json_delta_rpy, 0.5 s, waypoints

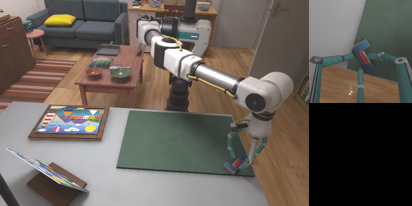R 595 253 46, -1 -1 -100, -100 8 1, 39, tips 0 -26 199, 22 13 199, -23 13 199. Base. Camera 1127 24 615, -81 -13 -58, -18 98 4

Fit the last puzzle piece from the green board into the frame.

{"arm": {"position": {"x": 0.0, "y": 0.0, "z": -2.0}, "rotation": {"roll": 0.2, "pitch": -0.3, "yaw": 0.0}, "thumb": {"thumb_x": 0.0, "thumb_y": 0.4, "thumb_z": 0.0}, "index": {"index_x": 0.5, "index_y": 0.0, "index_z": 0.0}, "middle": {"middle_x": 0.0, "middle_y": 0.2, "middle_z": 0.0}}, "base": {"forward": 0.0, "left": 0.6, "turn_left": 0.0}}
